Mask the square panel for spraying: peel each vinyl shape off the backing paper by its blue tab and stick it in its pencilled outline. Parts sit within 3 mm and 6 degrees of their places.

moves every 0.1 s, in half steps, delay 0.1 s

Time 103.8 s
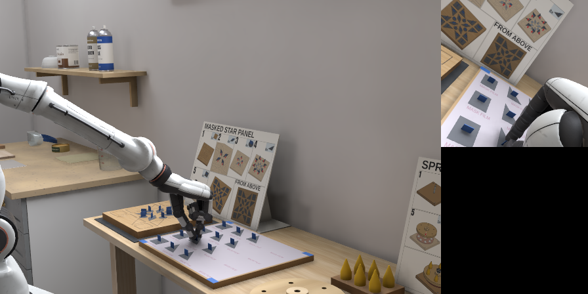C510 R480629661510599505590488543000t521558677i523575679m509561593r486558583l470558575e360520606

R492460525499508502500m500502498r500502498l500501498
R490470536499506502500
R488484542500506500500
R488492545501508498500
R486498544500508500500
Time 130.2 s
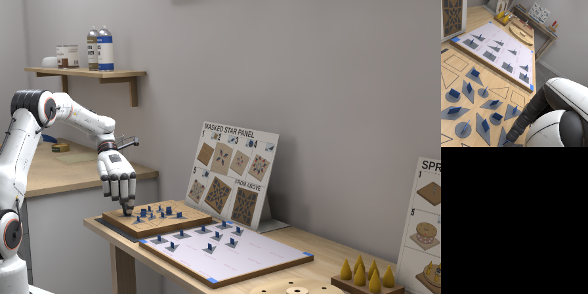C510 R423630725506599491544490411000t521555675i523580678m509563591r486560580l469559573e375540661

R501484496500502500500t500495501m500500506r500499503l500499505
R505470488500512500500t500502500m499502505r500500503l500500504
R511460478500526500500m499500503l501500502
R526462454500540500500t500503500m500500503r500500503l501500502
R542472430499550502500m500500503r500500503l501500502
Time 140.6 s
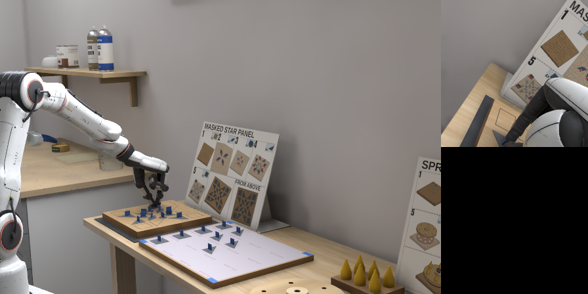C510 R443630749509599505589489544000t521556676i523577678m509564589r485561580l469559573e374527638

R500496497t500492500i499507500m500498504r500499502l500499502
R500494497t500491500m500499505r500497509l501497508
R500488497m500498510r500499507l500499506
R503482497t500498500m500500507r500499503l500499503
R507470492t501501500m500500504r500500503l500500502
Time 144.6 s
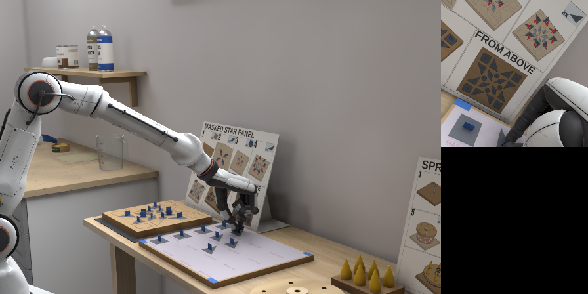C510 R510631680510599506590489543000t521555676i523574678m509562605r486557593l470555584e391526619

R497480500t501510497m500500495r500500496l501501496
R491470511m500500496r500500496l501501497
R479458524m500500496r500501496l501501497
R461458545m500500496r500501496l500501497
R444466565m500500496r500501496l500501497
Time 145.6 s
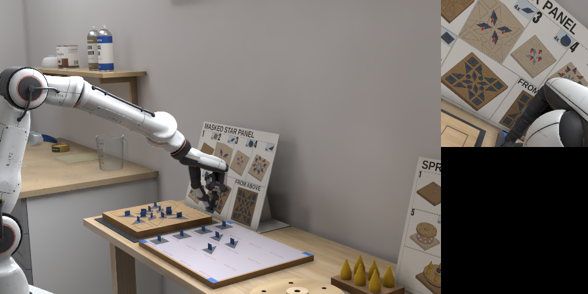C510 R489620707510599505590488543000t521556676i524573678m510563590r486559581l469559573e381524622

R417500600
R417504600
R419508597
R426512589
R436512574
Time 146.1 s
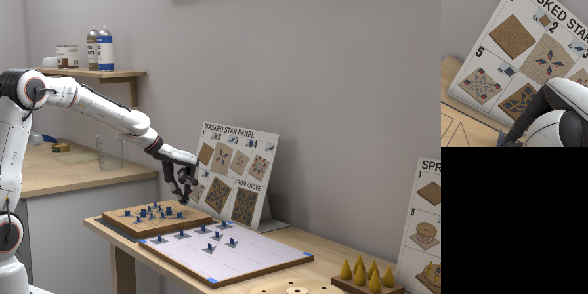C510 R468621732510599505590488543000t521556676i524573678m510563589r486560580l469559572e378525631

R453508555
R469502536
R485500514
R496500502
R500498497500500503500
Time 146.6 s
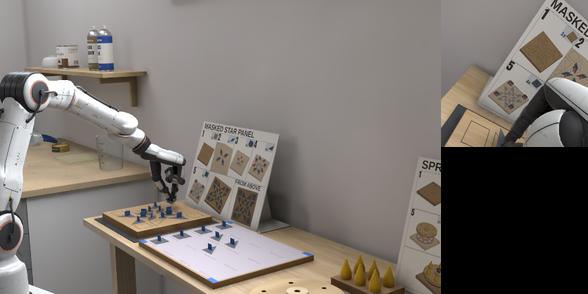C510 R457624746510599505589489543000t521556676i524573678m510563589r486560580l469559572e377528638

Rt502510497m499501499r500501499
hold
R501500496
R503510497
R505520497503500500500
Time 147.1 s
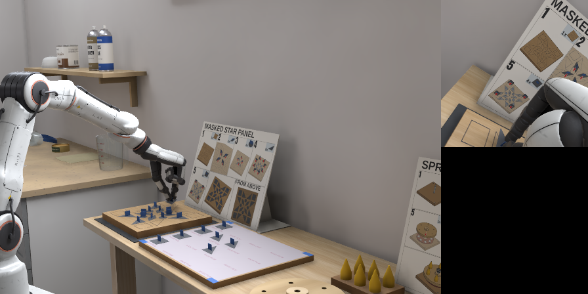C510 R457624746509599505590490543000t522556676i524573678m509564589r486561580l469559572e377528638

R505522497
R503516497
R501512498
R498510499
R500508497
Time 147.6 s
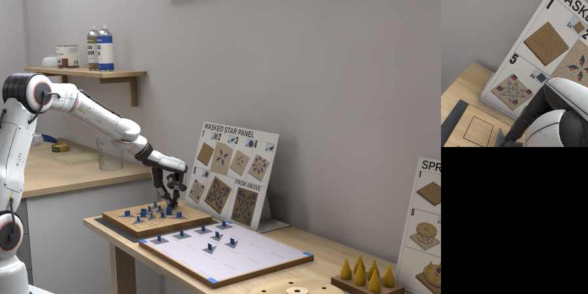C510 R458629746509599506590489543000t522556676i524573678m509564589r486561580l469559572e379528639

R500508497
R500508497
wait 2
R500506497t502507498i501494498
R500504497t500502499i500498499
Rt500499500i500501500
Rt500499500i500501500
Rt500498500i500502500
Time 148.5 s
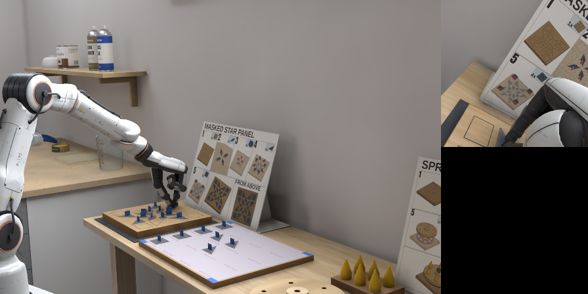C510 R458630746509599506590489543000t521556676i524574678m509564589r486561580l469559572e379528639

Rt500497500i500502500
Rt500493500i499508499m500499502r500499502l500499502
R500500497t500490501i499508500m500500503r500496505
R500498497t500489501m500498510r500497509l501497507
R498496496t500490501m500499506r500499506l501498505
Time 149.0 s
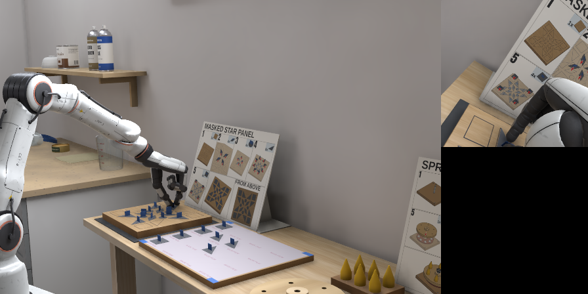C510 R458630746509599506590489543000t522552676i523581678m509564591r486559582l469558574e379529639

R497492497t500495501i499501500m500499509r500500503l502497505
R498484496m500500508r500500503l501498504
R503470490t500503500
R510460479t500505500r500500503l500500502
R522460456t500505500m500500501r500500503l500501502
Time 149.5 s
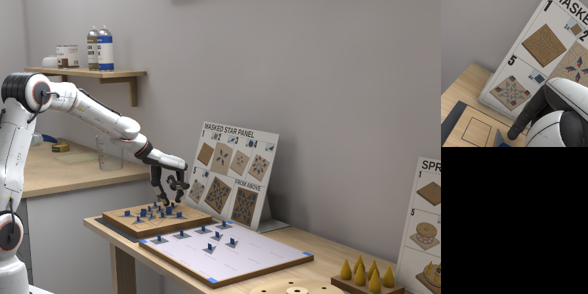C510 R458627746509599506590489543008t521543677i522584678m509562603r486557590l470554581e378528638

R536472431m500500501r500500503
R550484406l500501502
R557494391
R559498382
R559500382
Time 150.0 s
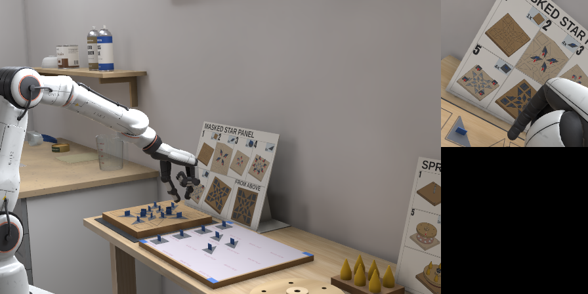C510 R469620725509599507590489543003t522548677i522584678m509562605r486557594l469556584e376523625

R558498384
R558498386497500500500
R552498397
R544500412
R540500423
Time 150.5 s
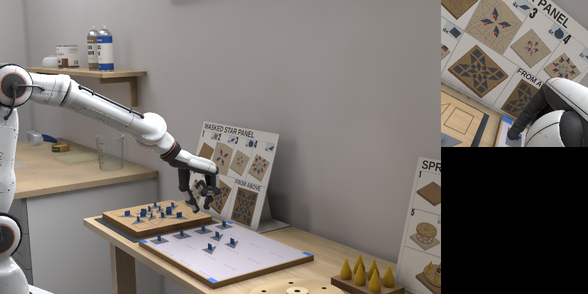C510 R484620695509599507589489543003t522548677i522584678m509562605r486557594l469556585e373521615

R537500426
R534500429
R534502429
R536510431
R536518431
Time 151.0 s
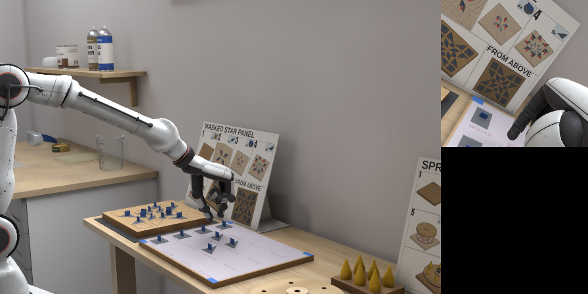C510 R494621677509599506590489543003t522548677i522584678m509562605r486557594l469556585e374521612

R536522428498500499500
R536524428
R527518444
R517510462
R507504482
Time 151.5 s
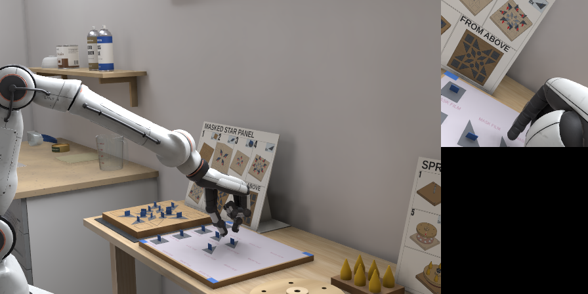C510 R504626658509599506589489543003t522548677i522584678m509562605r486557594l469556585e380522611

R501500493
hold
hold
hold
hold
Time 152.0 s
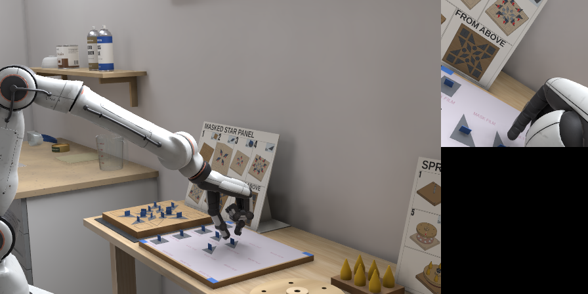C510 R505627654509599506590489543003t522548677i522584678m509562605r486557594l469556585e381522610

R499498502
R497500503
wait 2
R498498499
hold
R498504499t500506500i501496500
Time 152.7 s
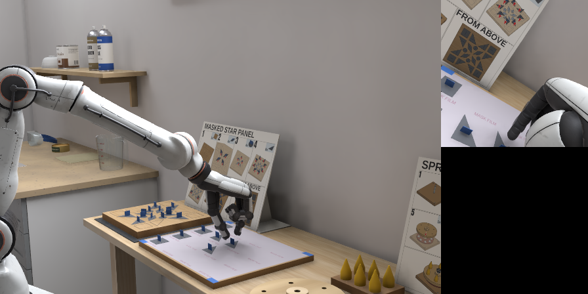C510 R505627655509599506589489543003t522548677i522584678m509562605r486557594l469556585e381522611

R498512499
R498518499498500499500t499506500i500495500
R500516500t500506499i500496500
R499508502t500505499i500495500
Rt500504500i501495500
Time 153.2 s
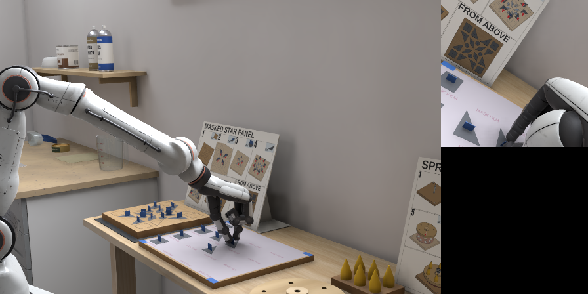C510 R505631655510599505589489543000t521557677i523578678m509562605r486557594l469556585e382523611

Rt500501499i500498499
Rt501505498i501495498m500500498r500500498l501500498
Rt501509497i501492497m500499495r500500496l501501496
Rt501509497i501492497r500500496
Rt501509497i501491497m500500495r500500496l501501496
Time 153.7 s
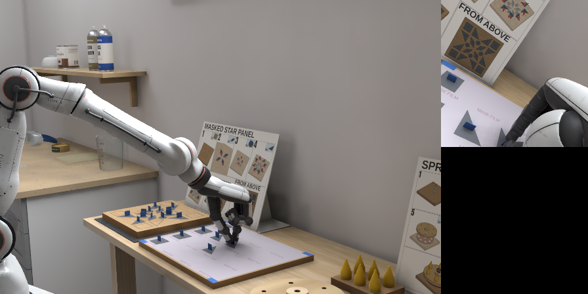C510 R505631655510599505589489543000t521558676i523576678m509561602r486557591l470556582e382523611

R498496499m500500495r500500496l501501497
R498492499501498498500m500500496r500500496l501501497
R500486500m500500496r500501496l500501497
R495476506500492500500m500500496r500501496l500500497
R490462518500478500500m500500496r500501496l500501497
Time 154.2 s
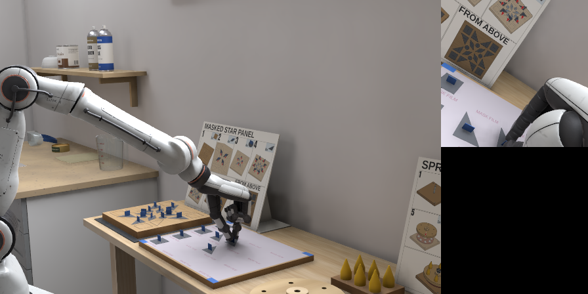C510 R505629655510599506589488545000t521558676i523576678m509562595r486558585l470558576e381522611

R480458538500462500500m500501496r499501496l500501497
R466464563502452501500
R457476584502448501500m500502497r499502498l500501498
R452488596502446501500
R451496597502446501500
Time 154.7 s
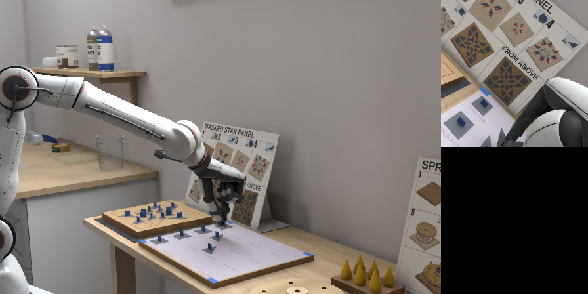C510 R499621668508599508568489572000t521558676i523576678m509563590r486559580l469559573e381522611

R449500599503446503500
R452498596503446503500
R451500597503446503500
R449500599503446503500
R448500600503446503500
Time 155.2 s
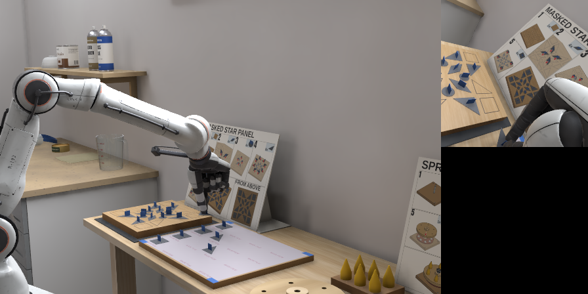C510 R484620697502599510520489597000t521558676i523576678m509564589r485560580l469560572e390526618

R451502597503446503500
R452508596500446503500
R453512591500448503500
R459514578503452503500
R468512559503462503500
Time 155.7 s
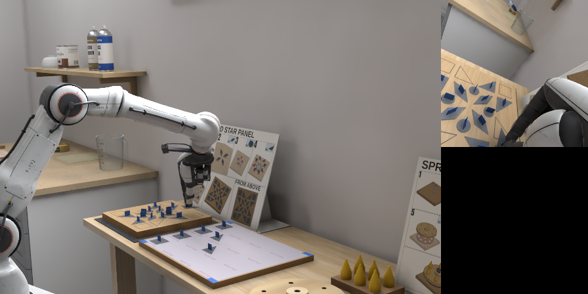C510 R472622723496599509472490595000t521558676i523576678m509564589r485560580l469560572e402535631

R479508537502476501500
R489502519502488501500
R495500506
hold
R498498499
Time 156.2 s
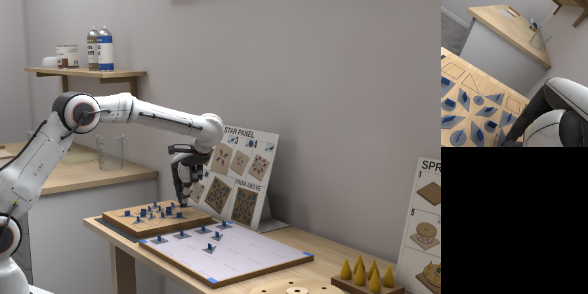C510 R468624730494599509456489589000t521558676i523576678m509564589r485560580l469560572e408541639

hold
R501502498
R503512497
R503518497500500497500
R501518498
R500514500498502499500
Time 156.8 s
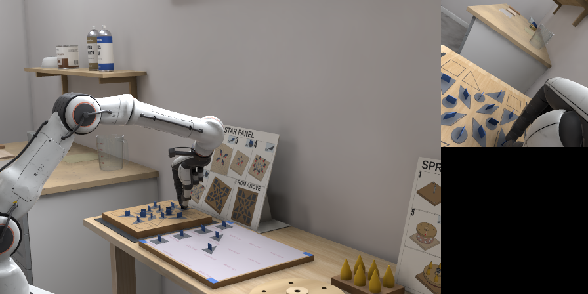C510 R468626730494599509457489589000t521558676i523576678m509564589r485560580l469560572e408542639

R500510497
R498506499
R498504499
R498506499
hold
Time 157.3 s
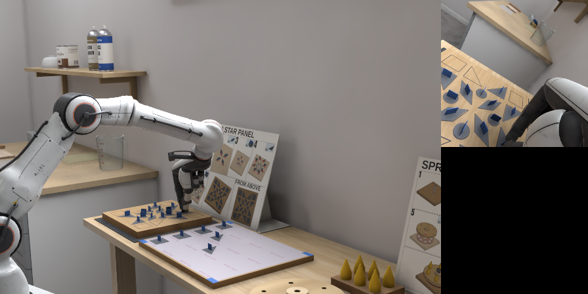C510 R468629730495599509457490590000t521558676i523575678m509564589r485560580l469560572e408542639

hold
R498504499t501504499i501496499
R498502499t500499500i500499500
Ri500501500
Rt500499500i500501500
Rt500498500i500502500
Rt500497500i499503500
R498496499t500493500i499507500m500498506r500500504l501498504
R498494499t500491500m500499506r500498505l500498504
